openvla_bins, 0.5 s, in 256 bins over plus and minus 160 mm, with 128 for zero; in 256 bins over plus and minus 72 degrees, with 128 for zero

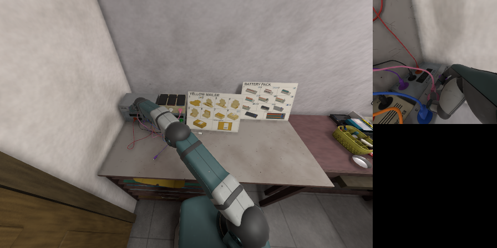R -341 -103 919, 13 -3 99, -99 1 13, 5, tips 17 33 106, 18 60 108, 6 45 63. Base. Camera 757, 0 -68 -74

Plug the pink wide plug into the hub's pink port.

129 126 132 127 128 131 0 128 130 128 129 126 128 128 128 128 128 128 128
